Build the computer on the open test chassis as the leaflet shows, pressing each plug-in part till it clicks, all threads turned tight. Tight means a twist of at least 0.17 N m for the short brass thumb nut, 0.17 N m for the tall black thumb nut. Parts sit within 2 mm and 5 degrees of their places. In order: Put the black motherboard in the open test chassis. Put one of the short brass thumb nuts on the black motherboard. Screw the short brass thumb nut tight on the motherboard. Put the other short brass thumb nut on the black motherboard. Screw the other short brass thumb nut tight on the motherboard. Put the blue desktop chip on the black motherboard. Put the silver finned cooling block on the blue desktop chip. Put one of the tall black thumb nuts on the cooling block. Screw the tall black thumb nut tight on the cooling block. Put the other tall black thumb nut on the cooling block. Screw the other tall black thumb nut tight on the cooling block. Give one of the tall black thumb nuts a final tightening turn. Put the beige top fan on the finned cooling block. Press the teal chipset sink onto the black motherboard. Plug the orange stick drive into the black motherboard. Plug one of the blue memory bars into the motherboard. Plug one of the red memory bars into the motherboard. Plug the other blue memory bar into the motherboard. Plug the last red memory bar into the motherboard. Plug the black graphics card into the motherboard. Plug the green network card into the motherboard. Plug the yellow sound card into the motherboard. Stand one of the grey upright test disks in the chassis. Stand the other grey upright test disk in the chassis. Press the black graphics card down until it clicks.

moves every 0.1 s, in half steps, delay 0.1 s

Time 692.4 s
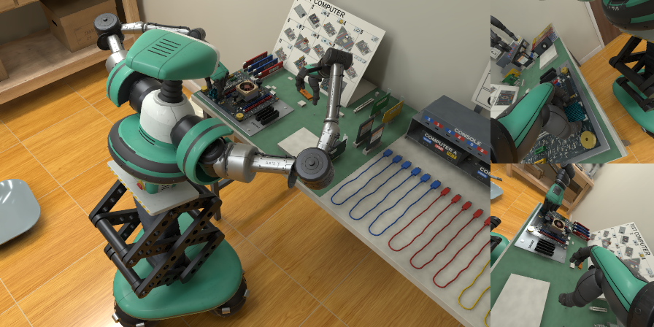C547 R546727544500600499456501590070t515504624i523589625m507589625r490541567l479539560e541714451 L466763590499600495434503575018t515477624i515433624m506454563r490457556l478458551e371715626

L501520502
hold
L499522503
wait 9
L501524502
hold
L501526502
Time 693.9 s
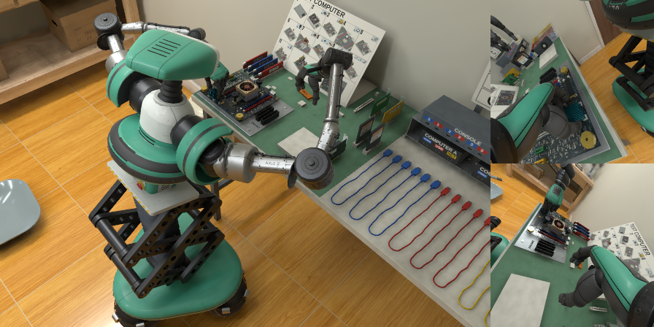C547 R546727544500600499456501590070t515504624i523589625m507589625r490541567l479539560e541714451 L466763590499600496434502575018t515477624i515433625m506454563r490457556l478458551e371715626

hold
hold
hold
L499524503
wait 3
L501516502t502481495i503517495
L501508502t500501500i500501500
L501504502i500499500
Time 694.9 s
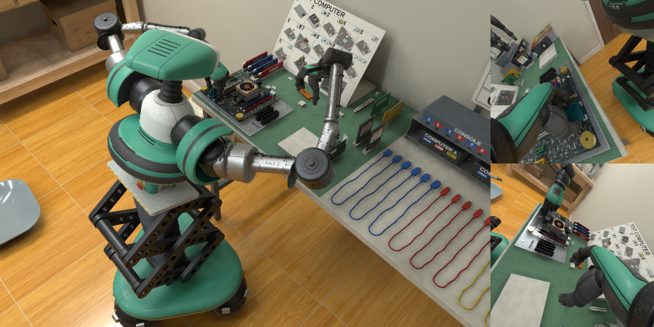C547 R546727544500600499456501590070t515504624i523589625m507589625r490541567l479539560e541714451 L467763590499600496434502575019t515477624i515431625m506454563r490457556l478458551e371715626

L500500500t500501500i500499500
L498492501t500502500i500499500
L498484501t500493499i501504500m500502512r500503510l501503508
L498476501501498497500t502479496i503517496m500502509r500503508l501503507
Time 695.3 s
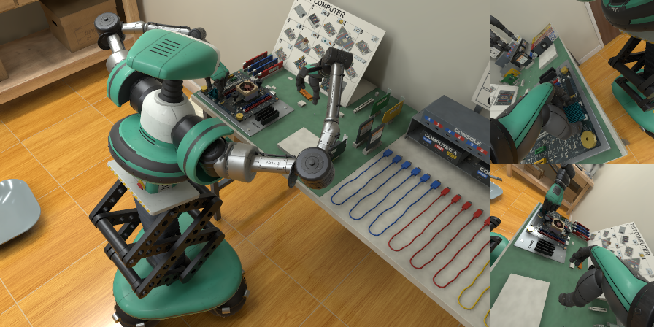C547 R546727544500600499456501590070t515504624i523589625m507589625r490541567l479539560e541714451 L466762590498600496434502575022t515480624i515429625m506455563r490457556l478458551e371715626

L498476501t503468490i505529490m500501504r500501503l501501503
L498484501t503466487i505533486m500500497r500500497l501499498
L498494501i504534486
Lt504467488m500500497r500500497l500500498
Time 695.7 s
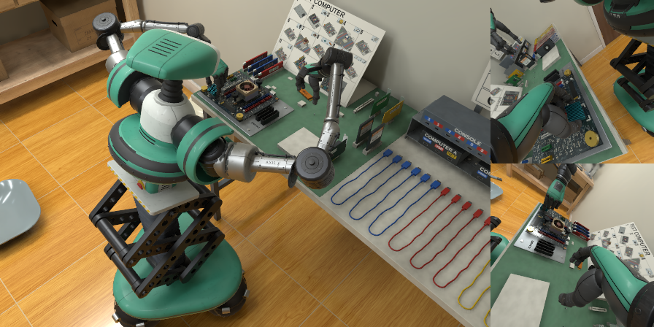C547 R546727544500600499456501590070t515504624i523589625m507589625r490541567l479539560e541714451 L466758590500600496433503574016t514475624i517430625m506457568r490459561l479460555e370715625

Lm500500497l500500498
Lt505467488m500500497r500499497l500500498
hold
Lm500499498r500499498l500499498
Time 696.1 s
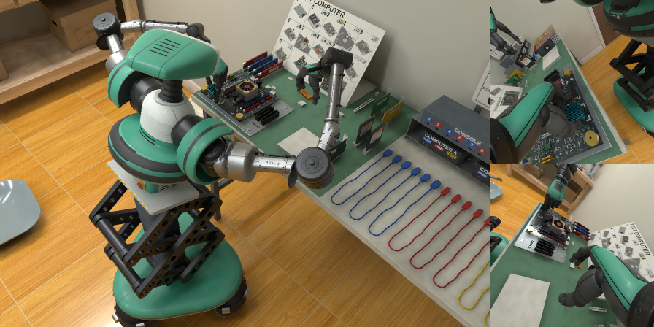C547 R546727544500600499456501590070t515504624i523589625m507589625r490541567l479539560e541714451 L466758590500600496433503574016t514475624i516431625m506457565r490459558l479460553e370715625

hold
L500502500
Lt505466487m500499499r500499499l500499499
L500502500
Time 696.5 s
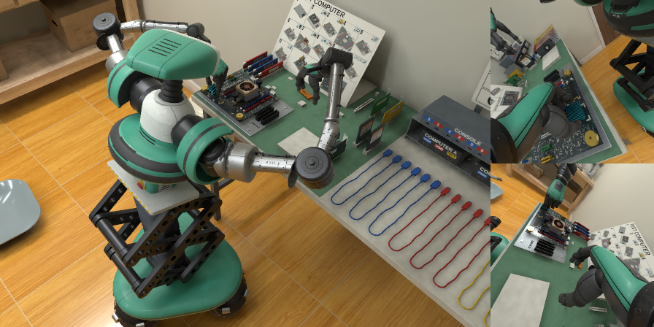C547 R546727544500600499456501590070t515504624i523589625m507589625r490541567l479539560e541714451 L466758590499600496433503574017t515475624i516431625m506455563r490458556l478459551e370715625

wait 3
L500502500
L500508500
L500514500t506466487
L500514500
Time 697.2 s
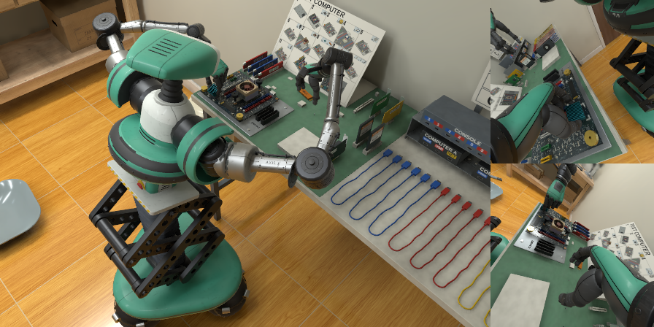C547 R546727544500600499456501590070t515504624i523589625m507589625r490541567l479539560e541714451 L466760590499600496433503574017t515475624i516431625m506455563r490458556l478458551e370715625

L500514500
L500514500
L499516498
L497514499
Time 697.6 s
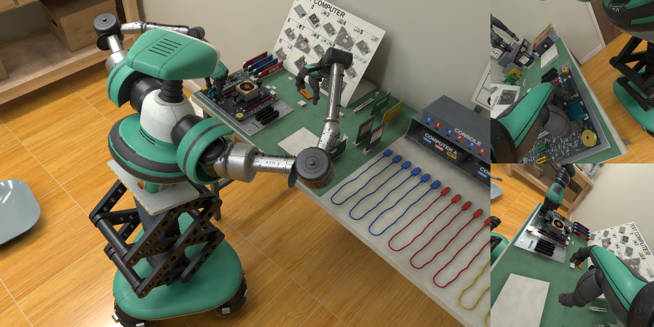C547 R546727544500600499456501590070t515504624i523589625m507589625r490541567l479539560e541714451 L466763591500600496433503574017t517475624i516431625m506455563r490458556l478458551e370716625

L497516499
L498516501
L498518501500500500500t502466487
hold
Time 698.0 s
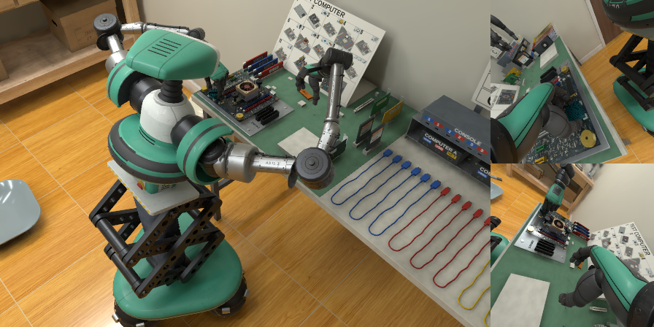C547 R546727544500600499456501590070t515504624i523589625m507589625r490541567l479539560e541714451 L466763590500600497433502574017t517475624i516431625m506455563r490458556l478458551e371715625

hold
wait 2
L496520501
L496522501
hold
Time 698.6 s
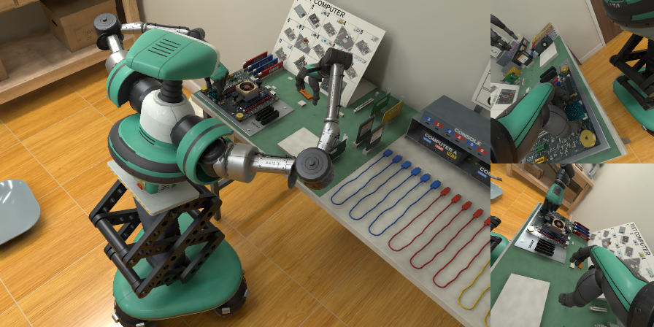C547 R546727544500600499456501590070t515504624i523589625m507589625r490541567l479539560e541714451 L466763590499600497433502574017t517474624i516430625m506455563r490458556l478458551e370715625

L498522501
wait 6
L498524501
L498526501
hold
hold
L498528501
hold
hold
L498526501
hold
hold
L498518501t501482495i502518495
L498510501t499500500i500501500
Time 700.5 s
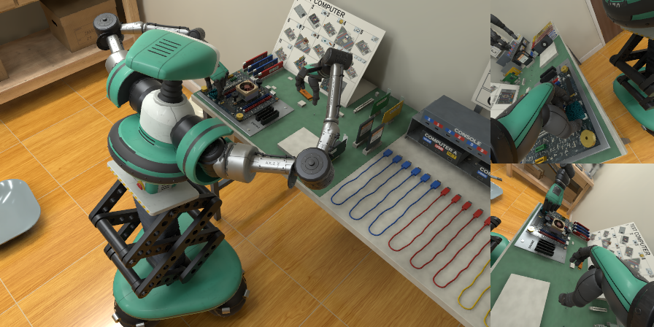C547 R546727544500600499456501590070t515504624i523589625m507589625r490541567l479539560e541714451 L466763590499600497433502574017t517475624i516430625m506455563r490458556l478458551e371715626

L498508501t500501500i500499500
Lt500502500i500499500
Lt500502500i500499500
Lt500504500i500498500
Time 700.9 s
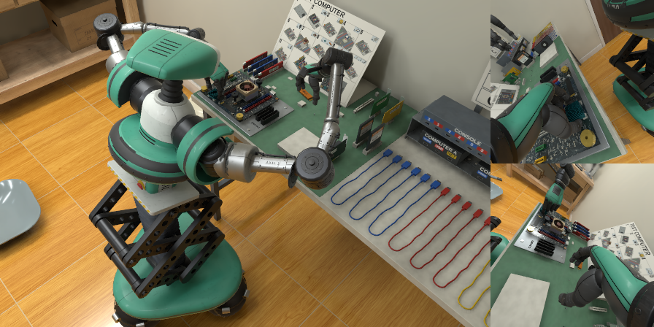C547 R546727544500600499456501590070t515504624i523589625m507589625r490541567l479539560e541714451 L466763590500600497433502574019t517476623i516427625m506455563r490458556l478458551e370716625

Lt499510501i500493500m500501504r500500503l500501503
Lt499511501i500492500m500500506r500501504
L498506501t498512501i499492500m500500506r500503504l501502506
Lt498512501i499498500m500500506r500501505l500501504
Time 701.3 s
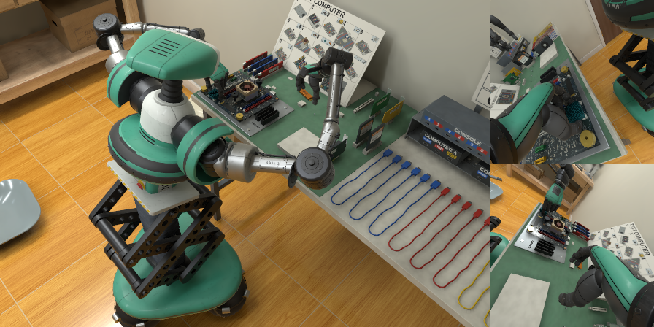C547 R546727544500600499456501590070t515504624i523589625m507589625r490541567l479539560e541714451 L466763590499600497433502574027t516479623i515420625m506455568r490459560l478460554e370716625

Lt498512501i500502500m500501505l500500503
L499502503i500504500m500501504r500500504l500500502
L497498503t498509501
L497490503r500500502
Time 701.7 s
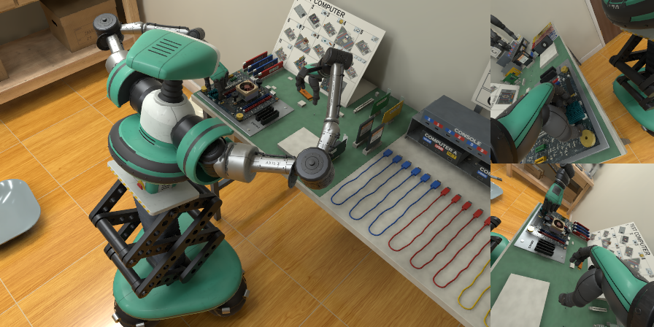C547 R547727544500600499456501590070t515504624i523589625m507589625r490541567l479539560e541714451 L466763590499600497433502574031t514486624i515423625m506456574r490460565l478460558e370716625

L497484503l501500501
L497478499499500498500t501504500r500500501
L500478496501500497500t501502500
L500484496t502501500l500501501
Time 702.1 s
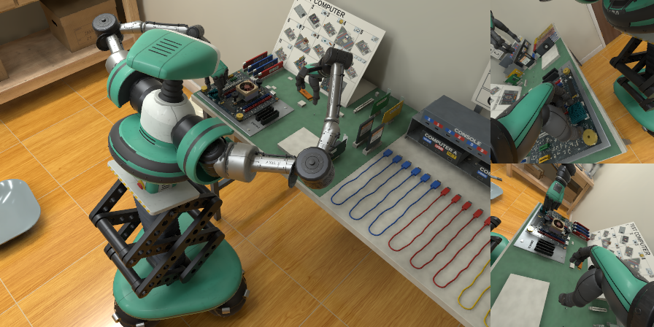C547 R546727544500600499456501590070t515504624i523589625m507589625r490541567l479539560e541714451 L466759591501600497433503574035t514490625i515423625m506456574r490460566l479460559e370715625

Lt501496500
Lt501494500
Lt501498500i500503500
Lt500494500i500508500
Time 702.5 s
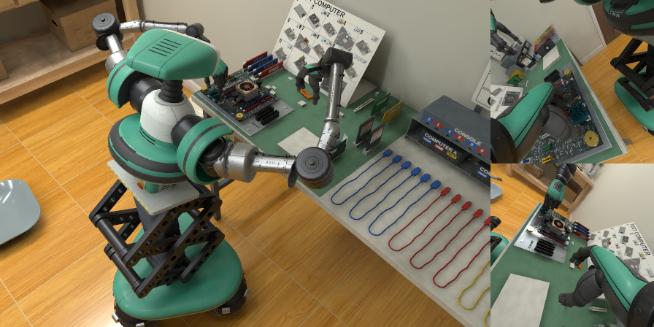C547 R546727544500600499456501590070t515504624i523589625m507589625r490541567l479539560e541714451 L466758590501600497433503574031t515486625i515423625m506456574r490460566l479461560e370715625

L500500500t500490500i500512500
Lt500488500i500512500
Lt500488500
Lt500489500i500505500
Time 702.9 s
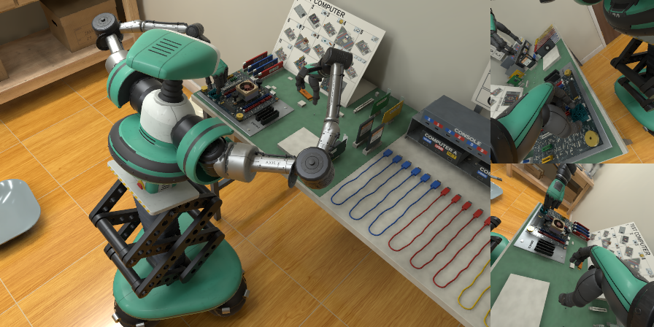C547 R546727544500600499456501590070t515504624i523589625m507589625r490541567l479539560e541714451 L466758590501600497433503574013t515474625i515436626m506456574r490460566l479461560e370715625

Lt501495499i501506499
Lt501486495i503518494m500500498r500500498l500499498
Lt503476490i505527489m500500497r500500497l501500497
Lt503475490i505523490m500500497l501499497
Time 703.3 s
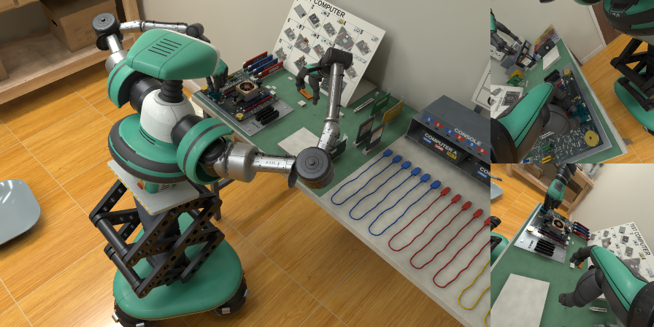C547 R546727545500600499456501590070t515504624i523589625m507589625r490541567l479539560e541714451 L466758591501600497433503574000t515467623i518454620m507456572r490460564l479461558e369715625

Li502512495m500500497r500500497l501499497
Lt500501501i497483506m500500503r500500502l500500502
Lr500500502l500500502
Lr499500503
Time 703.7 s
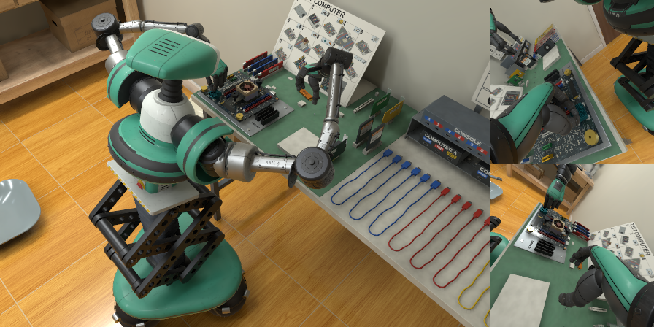C547 R546727544500600499456501590070t515504624i523589625m507589625r490541567l479539560e541714451 L466758590501600497433503574003t515468624i516443625m507456574r490460565l479460558e370715625

L501506497l500500502
L500512500t500498500r500500501
L500516500r500500501
L500518500i500498501
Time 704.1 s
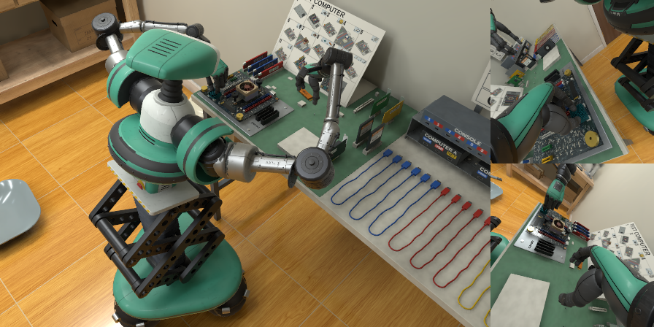C547 R546727544500600499456501590070t515504624i523589625m507589625r490541567l479539560e541714451 L466759590501600497433503574005t515469625i516441625m507456574r490460566l479461560e370715625

L500518500t500497500
L500520500t499496500i499497501
hold
Lt499495499i499496501
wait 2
L501518502i499496501
Lt499495499
Li499495501
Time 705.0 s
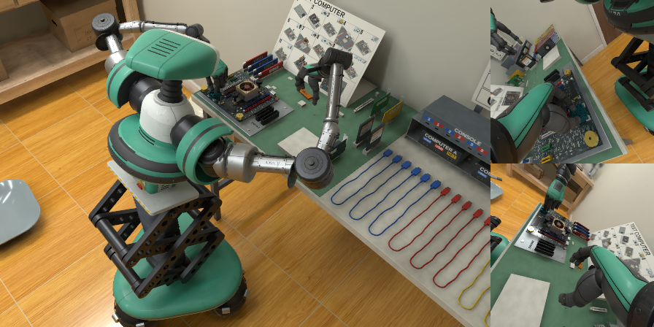C547 R546727544500600499456501590070t515504624i523589625m507589625r490541567l479539560e541714451 L466759590501600497433503574004t515468625i516441625m507456574r490460566l479461560e370715625

Lt499494498
hold
Li499495501
hold
L500520500
L502522499t499493498
L502524499i499495502
hold
Li499494502
Lt500492499
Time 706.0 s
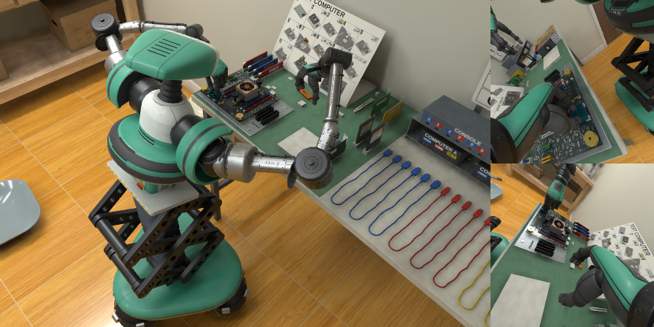C547 R546727544500600499456501590070t515504624i523589625m507589625r490541567l479539560e541714451 L466759590502600497433504574005t515468625i516441625m507456574r490460566l479461560e369715625

Lt500491498i499493502
hold
Lt500491498i499492502
hold
Lt500490498
hold
Lt500490497
L502526499i499492501
hold
L502528499i499491502
Li498492502
L502528499t499490497
hold
Lt500489497
Li498491502
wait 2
L502516499t500490497i498490502
L502506499
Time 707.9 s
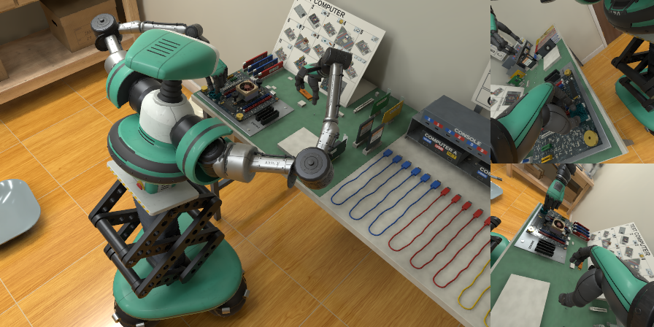C547 R546727544500600499456501590070t515504624i523589625m507589625r490541567l479539560e541714451 L466759590502600497433504574004t515467624i516439625m507456574r490460566l479461560e369715625

L504496499
L504488499i498490502
L503484497
L501484497t499492498i501505499
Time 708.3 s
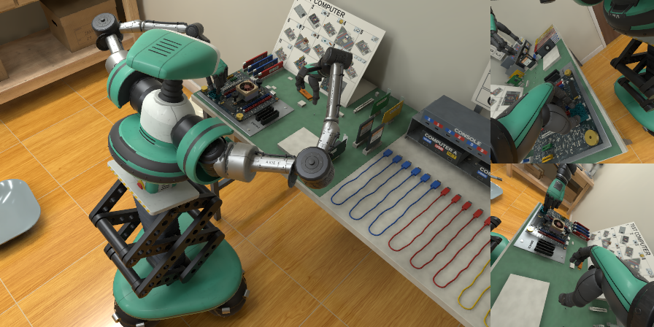C547 R546727544500600499456501590070t515504624i523589625m507589625r490541567l479539560e541714451 L466757591501600497433503574007t516466624i514430627m507456574r490460566l479461560e370714625

L502492499t499494498i501508498
hold
Lt498498499i500504499
Lt498499500
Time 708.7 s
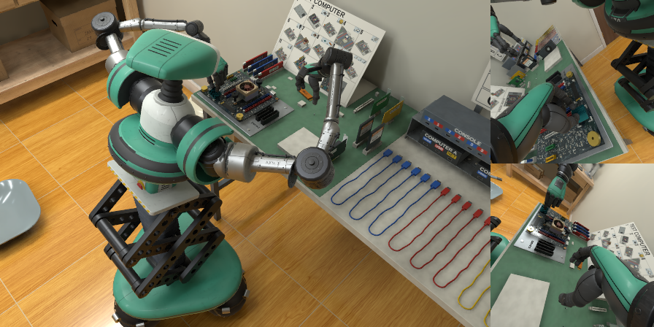C547 R546727544500600499456501590070t515504624i523589625m507589625r490541567l479539560e541714451 L466755590501600497433503574000t516462623i515437625m507456574r490460566l479461560e370714625

Lt498500500i500501500
Lt499501500
Lt499501500
Lt500502500
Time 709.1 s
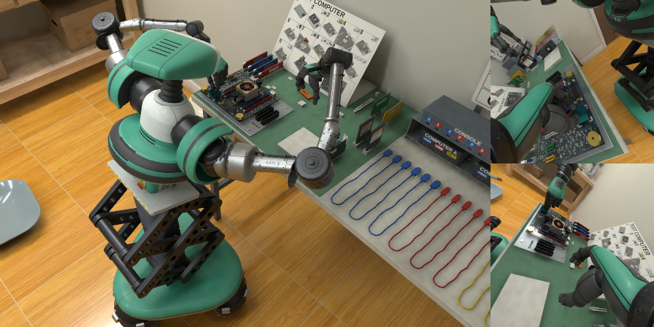C547 R546727544500600499456501590070t515504624i523589625m507589625r490541567l479539560e541714451 L466756590501600497433503574002t514464623i515439625m507456574r490460566l479461560e370714625

Lt500502501
Lt501503501
hold
L498502501
L498506501
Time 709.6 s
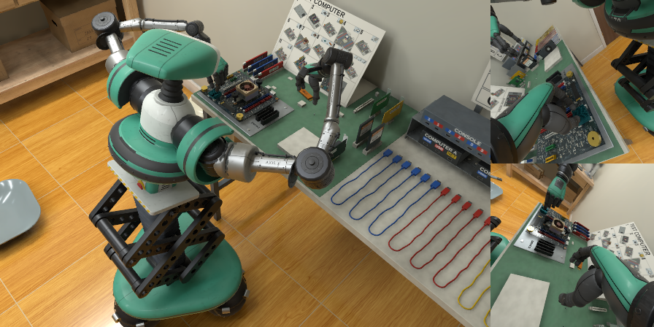C547 R546727544500600499456501590070t515504624i523589625m507589625r490541567l479539560e541714451 L466756590501600497433503574005t515467624i515439625m507456574r490460566l479461560e370714625

L498508501
L499508503
L497508503
L496508501
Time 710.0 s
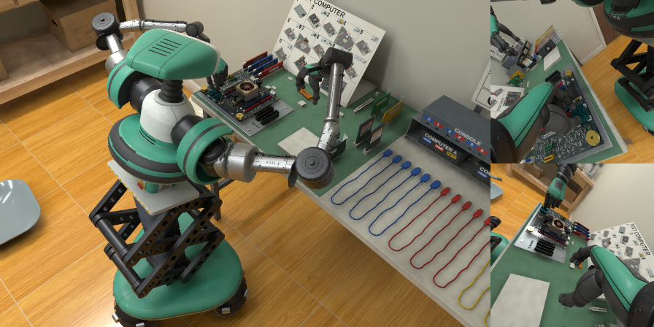C547 R546727544500600499456501590070t515504624i523589625m507589625r490541567l479539560e541714451 L466757591501600497433503574005t515467624i515439625m507456574r490460566l479461560e369715625

L498508501
L498506501
L498506501
L498506501
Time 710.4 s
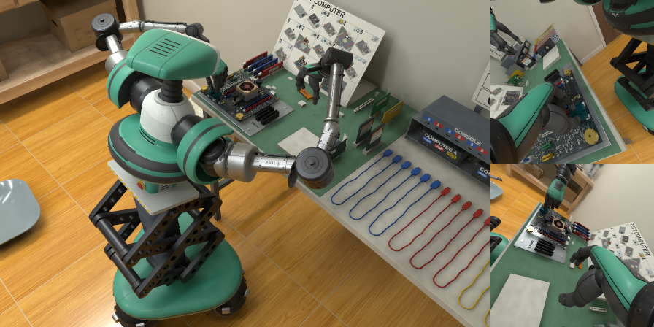C547 R546727544500600499456501590070t515504624i523589625m507589625r490541567l479539560e541714451 L466758591501600497433503574005t515467624i515438625m507456574r490460566l479461560e369715625

L500498500
hold
hold
hold
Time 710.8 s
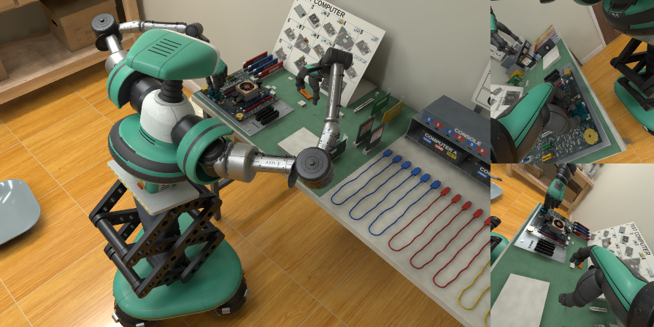C547 R546727544500600499456501590070t515504624i523589625m507589625r490541567l479539560e541714451 L466758591501600497433503574005t515467624i515439625m507456574r490460566l479461560e369715625

hold
hold
Lt500502500i500498500
Lt500508500i500493500
Lt500513500i499488500
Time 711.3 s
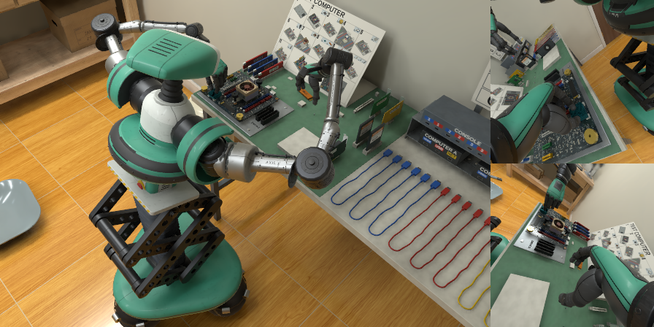C547 R546727544500600499456501590070t515504624i523589625m507589625r490541567l479539560e541714451 L466758591501600497433503574011t515472624i515435625m507456574r490460566l479461560e369715625

Lt500515500i499485500
hold
hold
hold
